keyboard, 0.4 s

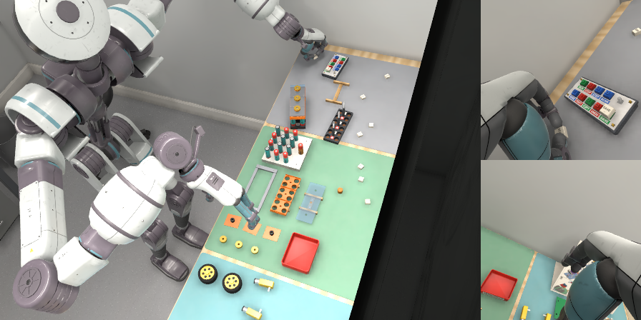R -182 1149 642, 0 100 0, 84 0 -54, 119, tips 21 -14 152, 30 130 154, 6 130 155. L 112 1510 1557, 0 100 0, -80 0 -60, 2, tips 24 -42 133, 27 -74 136, 9 -54 79. Base. Camera 1558, -11 82 57, 99 14 0

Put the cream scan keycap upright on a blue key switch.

L> d53 r11 s40 q21 x2 middle 0 -2 -1
